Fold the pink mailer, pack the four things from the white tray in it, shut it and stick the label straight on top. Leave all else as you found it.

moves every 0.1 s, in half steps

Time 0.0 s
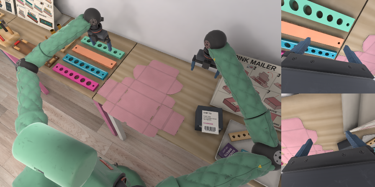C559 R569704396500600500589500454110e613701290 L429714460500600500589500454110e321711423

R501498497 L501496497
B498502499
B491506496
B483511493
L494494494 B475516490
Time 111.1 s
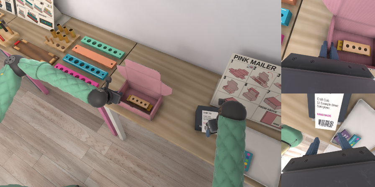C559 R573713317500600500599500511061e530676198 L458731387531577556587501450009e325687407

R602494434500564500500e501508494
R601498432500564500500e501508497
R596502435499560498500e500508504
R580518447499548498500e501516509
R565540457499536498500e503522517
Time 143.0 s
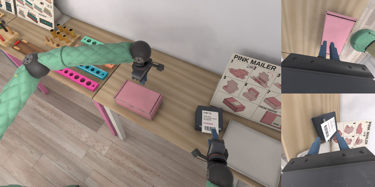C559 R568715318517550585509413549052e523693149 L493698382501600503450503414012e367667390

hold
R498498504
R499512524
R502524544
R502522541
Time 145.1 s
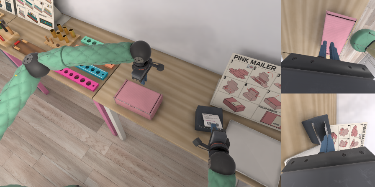C559 R568705326516550585509413549000e526689158 L493698382501600503450503414012e367666390

R440454528500510500500
R415478541500514500500
R398494548500514500500
R392502549500516500500
R392502549500516500500e511490571
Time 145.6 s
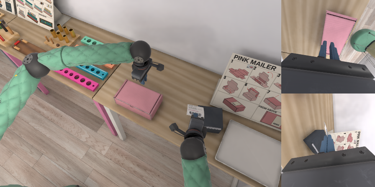C559 R546700337526550583515413548000e528685166 L493698382501600503450503413012e367667390

R390502550500516500500e511490578
R392502549500516500500e510492584
R390504550500516500500
R390502550500516500500
R394500550500512500500
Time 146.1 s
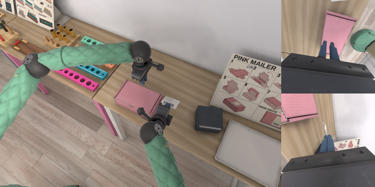C559 R518702352538550578522413545000e530682188 L493698382501600503450503414012e367667389

R394500550500510500500e497492608
R403498549500508500500e492488604
R406496550e488492602
R409498550e484496599
R414498547e483498593
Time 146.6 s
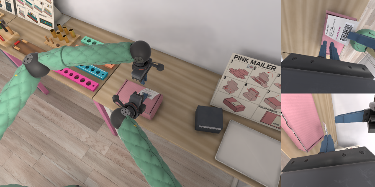C559 R492702366543550575525413543000e529679214 L493698382501600503450503414012e368666389

R445498530e487504562
R480496510e494502525
Re500506504
hold
R496500498 L496500500
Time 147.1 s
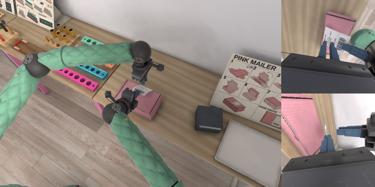C559 R486702370543550576525413543000e528678221 L493698382501600503450503414012e368666389

R492512495 L495522503
R490524495 L493544504
R492528495 L495548503
R495524496 L497536502
R493522493 L496530498
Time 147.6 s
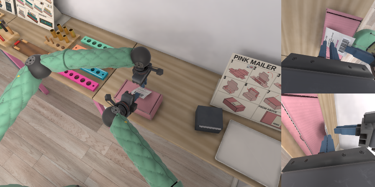C559 R485708369543550576525413543000e528681221 L492708383501600503450503413012e367672391

R490524488 L496530498e507522500
R490526488 L497532499e509522499
R493528488 L497534499e507526500
R494530490 L497536499
R494528494 L497532499
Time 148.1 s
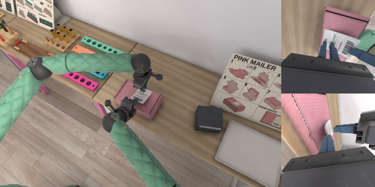C559 R483716366543550576525413543000e529686220 L492718383501600503450503413012e366676393

R495522496 L497526499
R496516498 L497518499
L497514499
L497512499
L497512499
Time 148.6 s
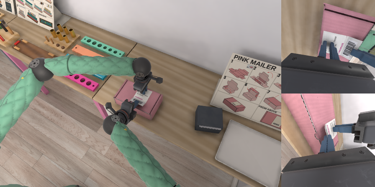C559 R483720366543550575525413543000e529688220 L492723383501600503450503414012e366679393

R496496500500500500514 L497514499
R496496500500500500509
R497494499
hold
R495494496
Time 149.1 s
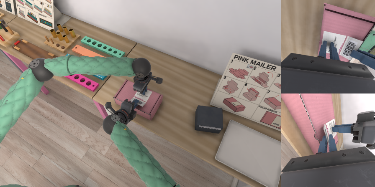C559 R483720366543550575525413544008e529688220 L492723383502600503450503414012e366680393

R487486482e501494494
R477472463e502486485
R467458443e503482475
R468450430500502500540e505482464
R504452439500502500540e506482446 L496498498
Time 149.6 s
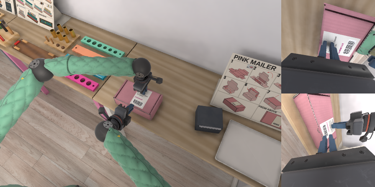C559 R477712354543550575525413543008e530683214 L492723383502600503450503414012e366680393

R543458456499500498540 L493488488
R562458463499500498534 L480488465e494496501
R564456462500500500500 L469494446
R563454461 L473504460
R560460465 L488510484
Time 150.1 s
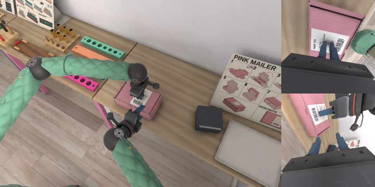C559 R492701343543550575525413543050e530680193 L488723375502600503450504414012e362679395

R538476481 L497514499
R513492494 L498512501
R498498501 L496500500
L492488491500498500500
L479488466
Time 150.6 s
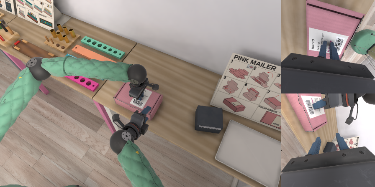C559 R497699340543550575525413543050e530681188 L487723374501600503450503413012e362679395

L469494446e495502503
L476504461
L489510486
L497514499
L498508501500502500540
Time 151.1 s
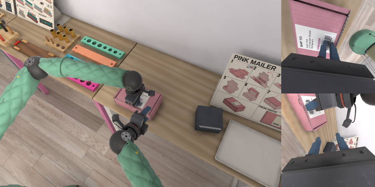C559 R497699340543550575525413543050e530680188 L483724366502600503451504413012e360679396

R498498501 L490474504500502500540
L478436507500500500540
L451420516500500500519e465466508
L423428527
L409440536
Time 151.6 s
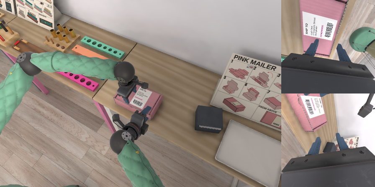C559 R497699340543550575525413543050e530680188 L473711370502600504450504413060e350673399

L415448534
L447468521
L483488506
hold
hold
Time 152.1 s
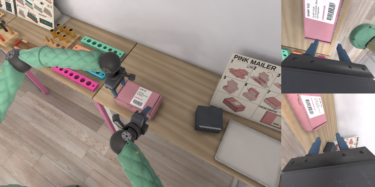C559 R497699340543550575525413543050e530681187 L462704375502600503450504414060e340671402

hold
hold
R494494499 L496498500
R494494499 L496498500
hold
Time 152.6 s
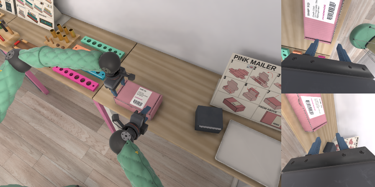C559 R497698340543550575525413543050e530680188 L462704376501600503450503413060e340671402

hold
hold
hold
hold
hold
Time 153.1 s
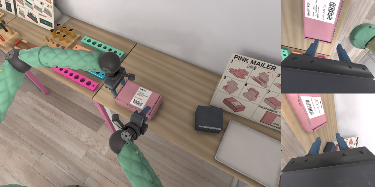C559 R497698340543550575525413543050e530680188 L462704376501600503450503413060e340671402

hold
hold
hold
hold
hold
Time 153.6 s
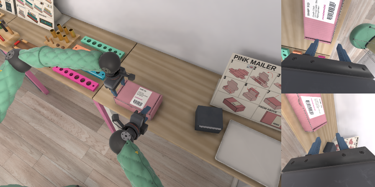C559 R497698340543550575525413543050e530680188 L462704376501600503450503413060e340671402

done
